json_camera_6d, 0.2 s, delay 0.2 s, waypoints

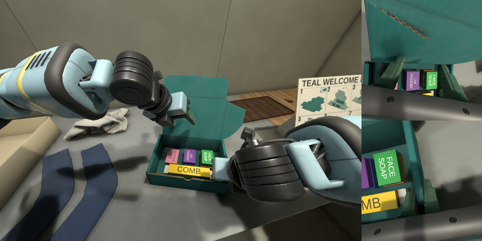R 137 157 374, 4 39 92, 99 7 -8, 9. L 5 3 389, 43 37 82, 90 -10 -43, 60. Base. Head 7 39. Camera 1198, 0 -78 -63
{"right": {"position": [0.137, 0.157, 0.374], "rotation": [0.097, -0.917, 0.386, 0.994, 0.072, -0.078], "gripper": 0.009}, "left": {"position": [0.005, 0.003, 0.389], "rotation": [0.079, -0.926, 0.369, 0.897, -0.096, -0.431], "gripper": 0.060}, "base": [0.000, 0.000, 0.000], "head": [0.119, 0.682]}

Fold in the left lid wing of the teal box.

{"right": {"position": [0.137, 0.157, 0.373], "rotation": [0.085, -0.918, 0.388, 0.996, 0.066, -0.062], "gripper": 0.007}, "left": {"position": [0.006, 0.001, 0.391], "rotation": [0.079, -0.930, 0.358, 0.895, -0.092, -0.436], "gripper": 0.060}, "base": [0.000, 0.000, 0.000], "head": [0.121, 0.682]}
